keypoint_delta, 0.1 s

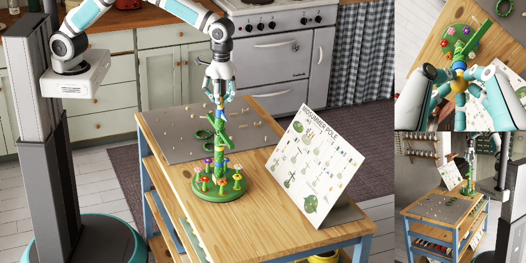R 75 895 1771, 0 100 0, 100 0 2, 29, tips 0 -23 146, 21 -6 146, 12 18 146, -13 18 146, -22 -7 146. Base. Camera 2073, 0 50 86, 100 1 0

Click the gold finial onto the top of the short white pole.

R500500500482500500518500500t500490500i511496500m507509500r493509500l490496500 B500500500
